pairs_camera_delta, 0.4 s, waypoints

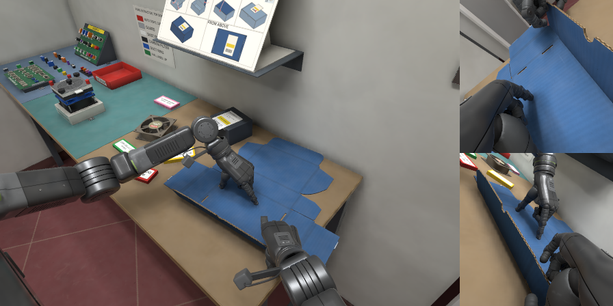R 86 227 676, -7 53 84, -10 -85 53, 30, tips 16 16 107, 16 78 107, 7 43 74, -10 40 67, -22 39 60. L 26 121 838, 8 73 68, -83 -33 45, 72, tips 15 13 123, 15 -105 124, 6 -43 75, -10 -40 66, -21 -39 60. Base. Camera 643, -3 -77 -64

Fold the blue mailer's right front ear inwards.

R: position x=+23 y=-32 z=+15 rotation rx=-3.1 ry=-9.6 rz=-7.2 grip=-1 thumb thumb_x=+0 thumb_y=-1 thumb_z=+0 ring ring_x=+0 ring_y=+0 ring_z=-1 little little_x=+0 little_y=+0 little_z=+0 | L: position x=-3 y=+16 z=+12 rotation rx=-0.4 ry=-0.8 rz=+1.1 grip=-14 thumb thumb_x=+3 thumb_y=-20 thumb_z=+5 index index_x=+2 index_y=+14 index_z=+4 middle middle_x=+0 middle_y=+0 middle_z=+0 ring ring_x=-1 ring_y=+0 ring_z=+0 little little_x=+0 little_y=+0 little_z=+0 | base forward=+0 left=+0 turn_left=+0.0
